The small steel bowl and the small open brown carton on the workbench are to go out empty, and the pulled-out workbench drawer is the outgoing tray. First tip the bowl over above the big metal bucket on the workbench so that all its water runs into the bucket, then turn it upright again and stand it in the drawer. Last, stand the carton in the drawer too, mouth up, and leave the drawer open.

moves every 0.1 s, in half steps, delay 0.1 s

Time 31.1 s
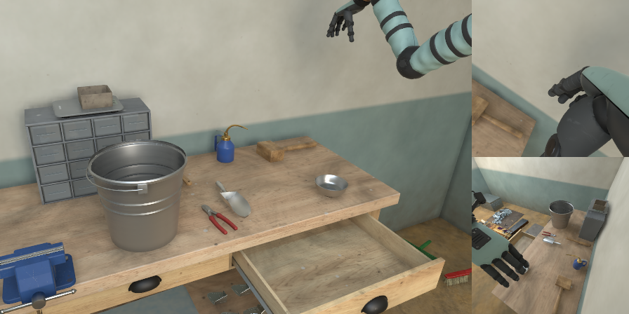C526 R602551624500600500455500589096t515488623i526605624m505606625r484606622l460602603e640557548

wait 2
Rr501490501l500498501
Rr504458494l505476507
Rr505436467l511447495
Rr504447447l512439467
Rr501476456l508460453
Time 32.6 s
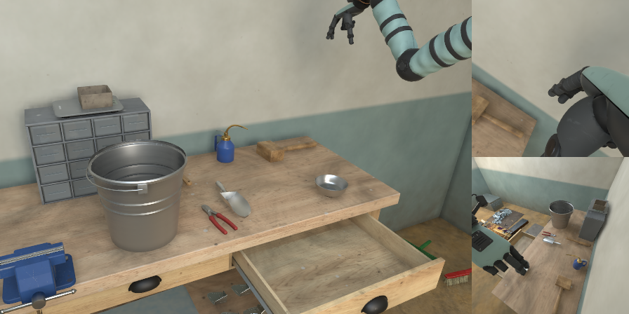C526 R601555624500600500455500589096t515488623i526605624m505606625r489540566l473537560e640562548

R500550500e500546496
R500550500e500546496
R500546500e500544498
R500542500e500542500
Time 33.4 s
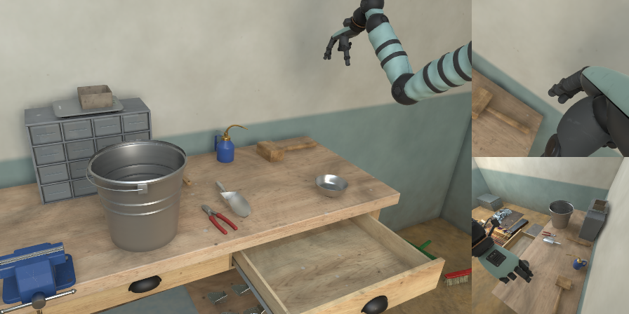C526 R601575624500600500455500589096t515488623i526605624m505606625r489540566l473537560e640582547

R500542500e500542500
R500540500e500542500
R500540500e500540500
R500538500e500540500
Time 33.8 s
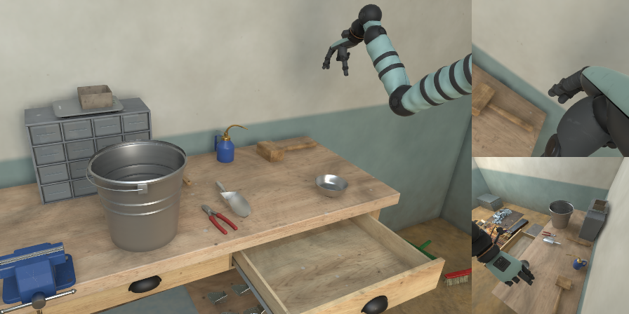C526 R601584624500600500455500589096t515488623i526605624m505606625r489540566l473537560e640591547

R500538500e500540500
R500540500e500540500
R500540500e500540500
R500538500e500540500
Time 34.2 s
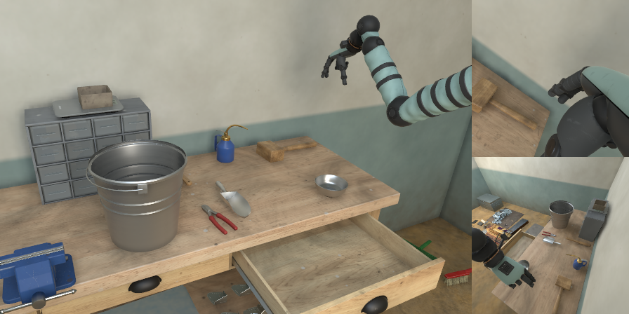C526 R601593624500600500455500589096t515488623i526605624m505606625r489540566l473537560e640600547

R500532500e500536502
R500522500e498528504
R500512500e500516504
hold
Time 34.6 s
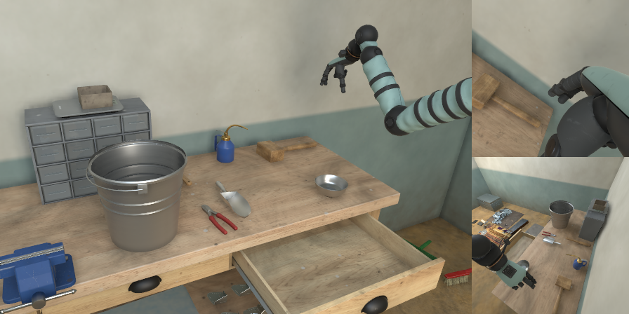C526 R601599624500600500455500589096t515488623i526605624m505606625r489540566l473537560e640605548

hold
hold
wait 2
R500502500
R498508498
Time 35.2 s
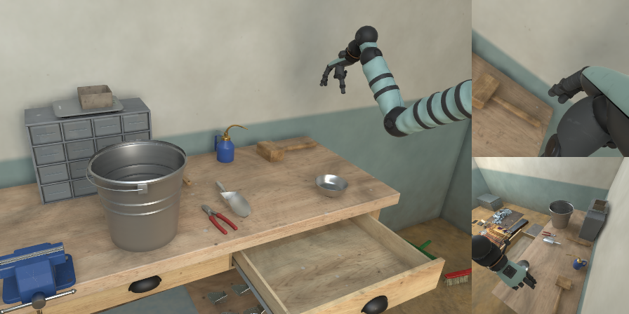C526 R601599624500600500455500589096t515488623i526605624m505606625r489540566l473537560e640606548

R495516493502500502500
R489526491504498502500
R488536486505498505500
R488542480507500505500
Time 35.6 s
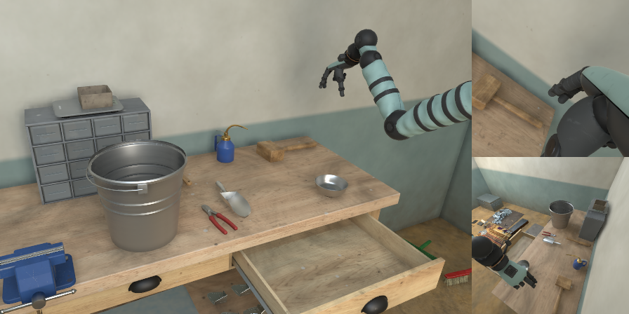C526 R600603623499600501455498589096t515488623i526605624m505606625r489540566l473537560e640609545

R487550474507498505500
R485556472509498507500
R486558466511498507500
R493560461511500507500
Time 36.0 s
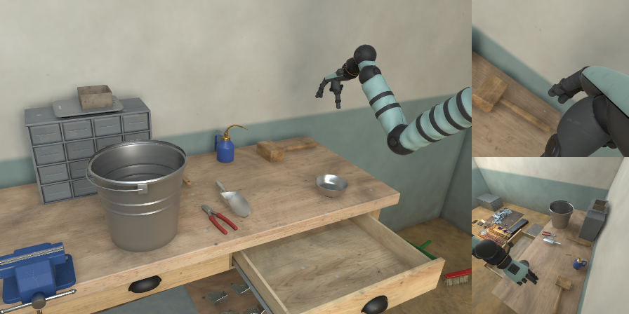C526 R597613618494600507454491588096t515488623i526605624m505606625r489540566l473537560e642619536

R495558457511500507500
R498556453511500507500
R502552452511500505500
R506546450511500505500
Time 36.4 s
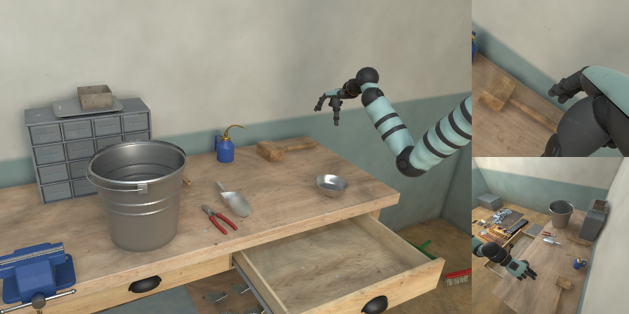C526 R596627608488598517455479587096t515488623i526605624m505606625r489540566l473537560e648633517

R510540451511502505500
R512536453509502505500
R514530455510502503500
R515524460508502503500
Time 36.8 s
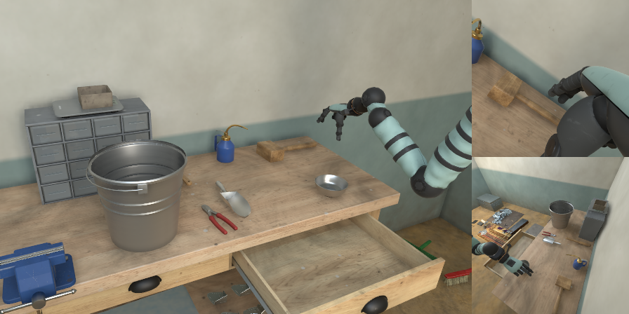C526 R598635599484596524456472585096t515488623i526605624m505606625r489540566l473537560e654639505

R514520465508500503500
R515514474506500503500
R511508477504502500500
R506504487504502500500
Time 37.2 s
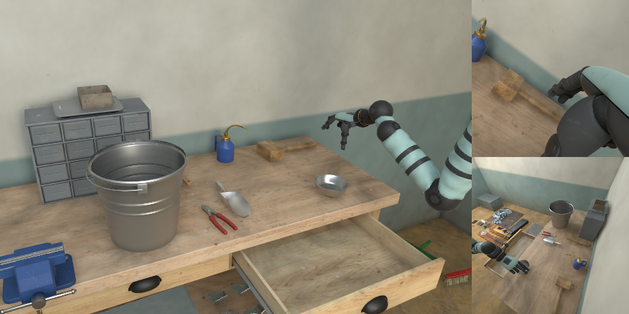C526 R602639591482594530458465584096t515488623i526605624m505606625r489540566l473537560e661642493

R503504492
hold
hold
hold
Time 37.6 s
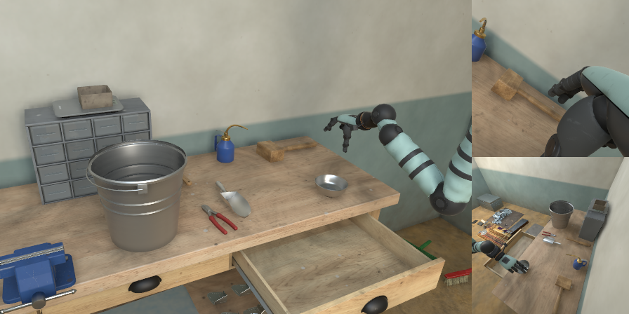C526 R602640589482593531459464584096t515488623i526605624m505606625r489540566l473537560e662643491

R502516484502500500500t500501500i500499500m500499500
R502532464506500503500t500504501i500496501m500495500
R505550442510502503500t500507501i499493501m500492500
R504560432514502504500t500510501i499491501m500490500
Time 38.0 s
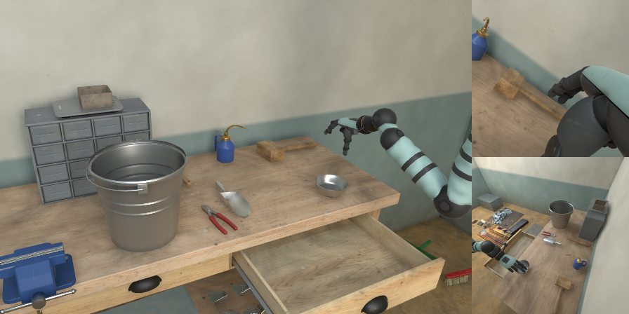C526 R603644584481592534459461583096t515490624i526603625m505603625r489540566l473537560e669644482

R506568420513500506500t500511501i499490500m500489500
R508570416513500506500t500511500i499490500m500489500
R507566422513500506500t500511500i499490500m500489500
R508558433512500503500t500511500i499489500m500489500
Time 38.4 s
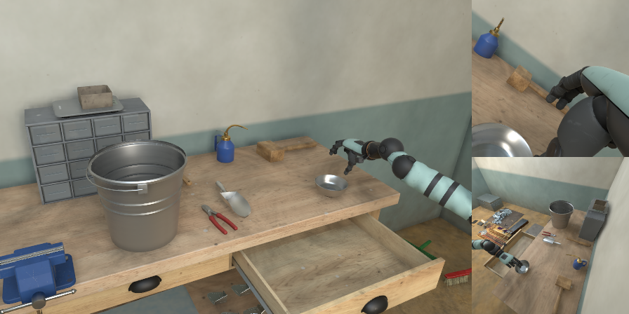C526 R605659567478587543461451578072t515503625i524590626m505590625r489540566l473537560e687642467

R508544451510500503500t500511500i499489500m500489500
R504528466506498503500t500511500i499490500m500489500
R502514482t500510500i499490500m500489500
Rt500509500i499494500m500490500
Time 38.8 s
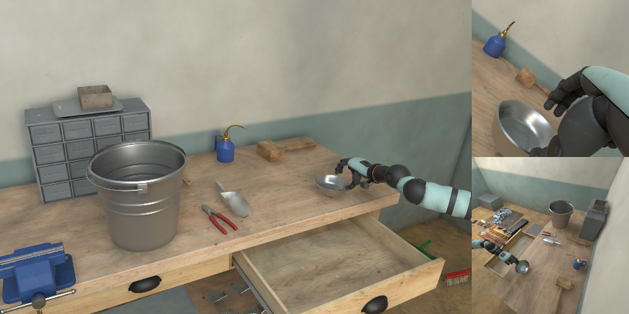C526 R607667557476584548462446575045t515516625i523577626m505576625r489540566l473537560e696640465

R500502500500500500500t500508500i499494500m500495500
Rt500503500i500495500m500496500
R500500500t500499500i500498500m500499500
R498502500t500508498i500494499m500495499r500500499l500500499
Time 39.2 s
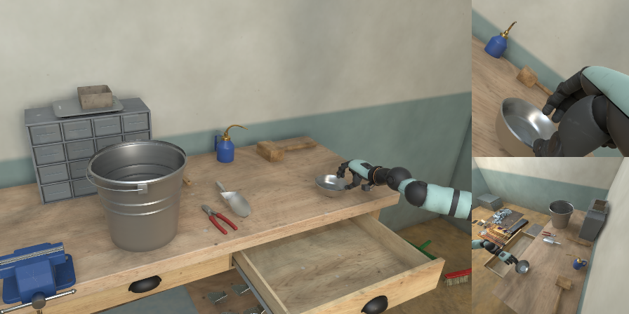C526 R607667557476584549462446575030t515524625i522569626m505569625r489540566l473537560e696640465

R497514494t500502500i500498500m500499500
R497526490t500510498i500495499m500496499r500500498l500500498
R499534494t500498500i500502500m500502500r500500501l500500501
R498538500t500498500r500500501l500500501
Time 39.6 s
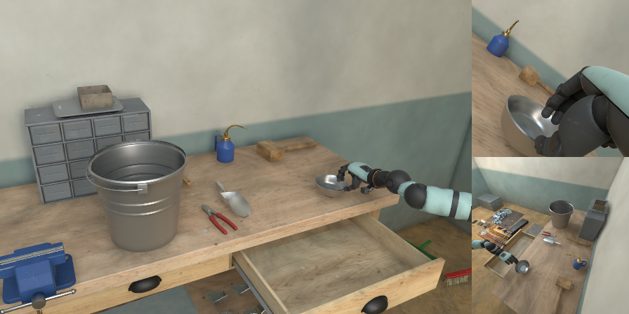C526 R606670556476584548462446575023t515528624i522566625m505566625r489540565l473537559e697640466

R496536503
R495534507
R497528508
R498520504
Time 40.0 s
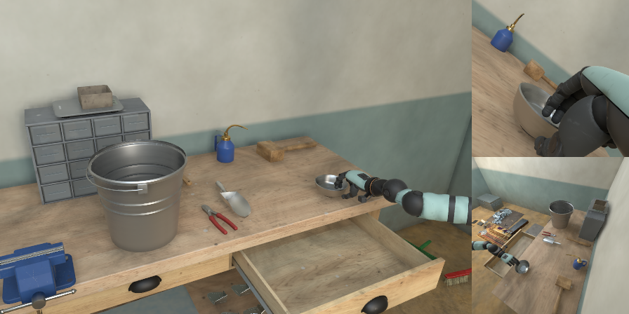C526 R605679557476584549462446575027t515526624i522568625m505568625r489540566l473537560e695640466

hold
R500502500
hold
hold
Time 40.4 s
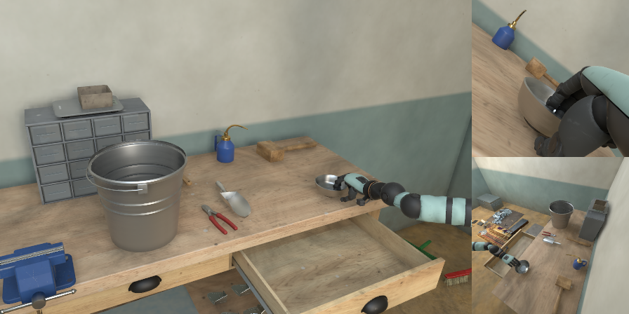C526 R605681557476584548462446575027t515526624i522568625m505568625r489540566l473537560e695640466

Rt500501500i500499500m500499500
Rt500504500i500495500m500496500
hold
Ri500495500m500496500
Rt500503500i500495500m500496500
Ri500495500m500496500
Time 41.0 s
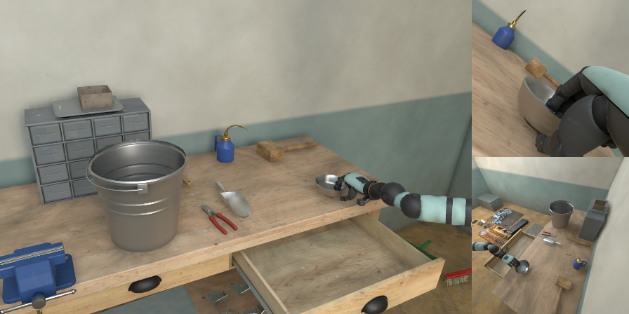C526 R605681557476584548462446575019t515530624i522563625m505564625r489540566l473537560e695640466

Rt500503500i500495500m500496500
Rt500503500i500495500m500496500
Ri500495500m500496500
Rt500503500i500500499m500496500
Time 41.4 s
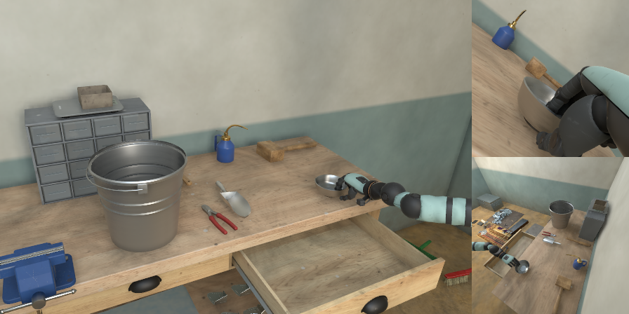C526 R605681557476584548462446575010t515533624i521558626m505559625r489540566l473537560e695640466

Rt500503500i500501499m500495500
Rt500503500m500495500
Rt500503501m500501500
Rt500503501i500501501m500501500
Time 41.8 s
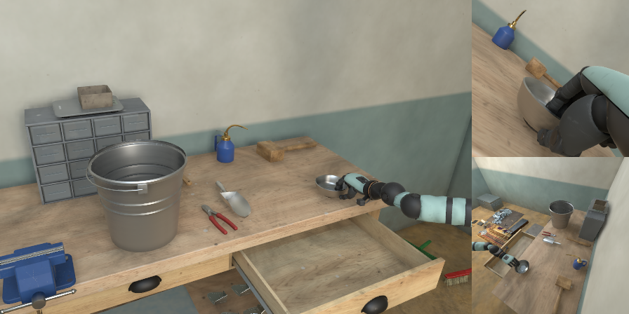C526 R605681557476584548462446575005t515537624i521558625m505554626r489540566l473537560e695640466

Rt500504500
Rt500502499m500499499
Rt501517493i499492497m500491496r500500498l500500499
Rt504531484i499484493m500484491r500500497l500500497
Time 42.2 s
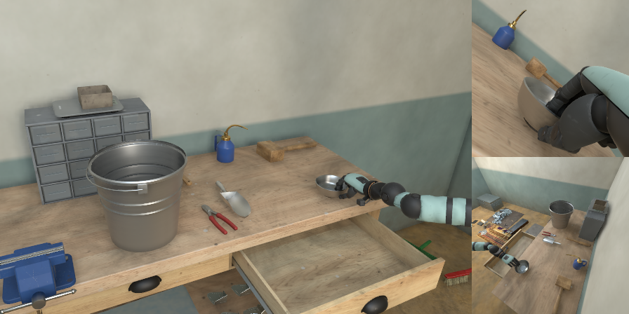C526 R605681557476584548462446575004t515539624i521559626m505556625r489540566l473537560e695640466

R500498502t506540476i498480490m500479488
R500488502t506537477m500479488r500500497
R498472500502500500500r500500497l500500498
R496454498m500479487l500500498
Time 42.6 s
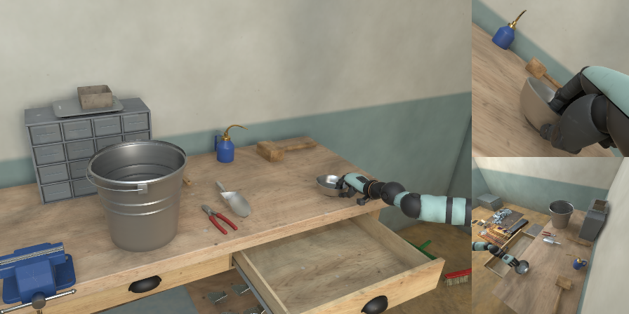C526 R605679557476584548462446575000t515543623i521556625m505555625r489540563l473537557e695640466

R492438497502500502500t506535479i498480490r500500497l500500498
R482430496l500500498
R475430493502500500500r500501497l500501498
R475442493502500500500
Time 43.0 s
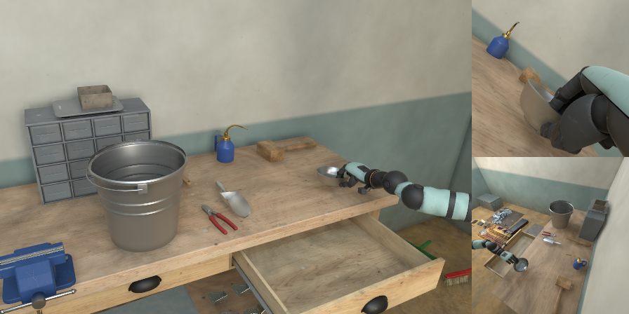C526 R602666556475583549463445575000t515544623i521557625m505555625r489540559l473538554e694641469

R483460494r500501498l500501498
R490480497
hold
Ri498479490r500501499l500501499
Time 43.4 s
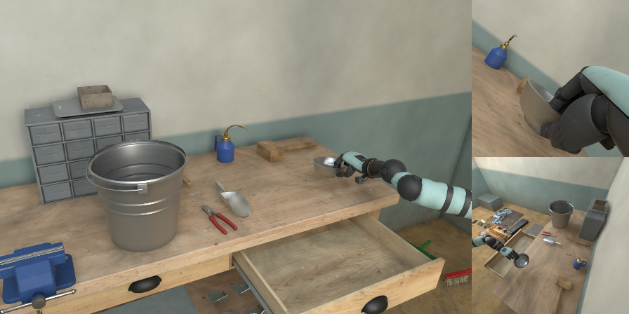C526 R599659555475583550463444574000t515544623i521557625m505555625r488541557l473539552e692642472

hold
hold
hold
hold
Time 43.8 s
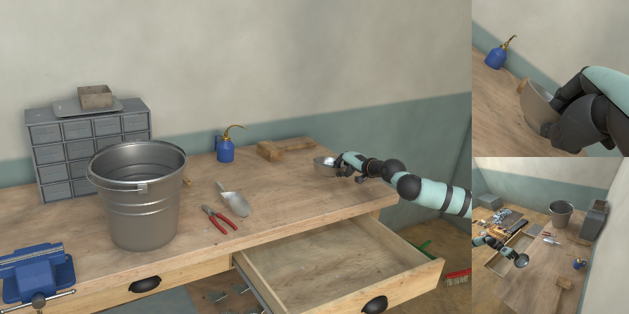C526 R599659555475583550463444574000t515544623i521557625m505555625r488542556l472540551e691642472

hold
hold
hold
R500498502
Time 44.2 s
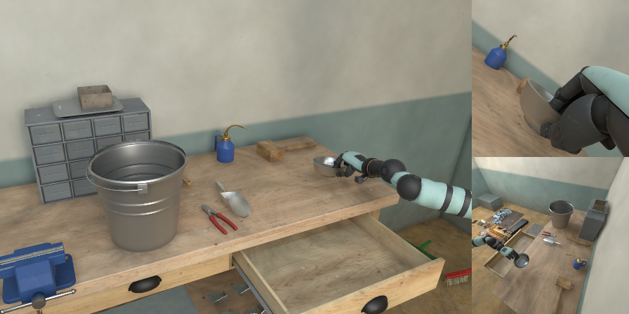C526 R599659555475583550463444574000t515544623i521557625m505555625r488542556l472540551e691642472

R495494509506494501500
R488490519510488501500
R483490522512480499500t506534480m500478486r500501499l500501499
R475492519514472500500
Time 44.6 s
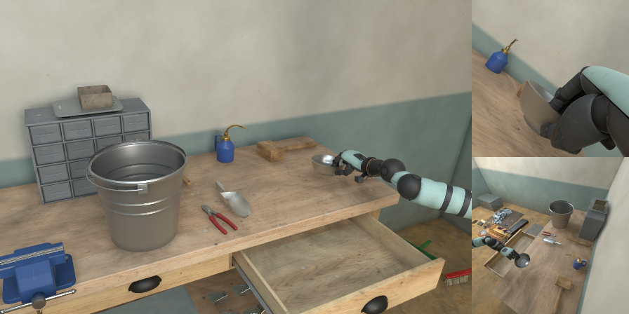C526 R597657558472581552458441569000t515544623i521557625m505555625r488542556l472540551e691641468

R475500505512466501500
R473506491508462503500
R471510476504460502500
R466510468500460504500
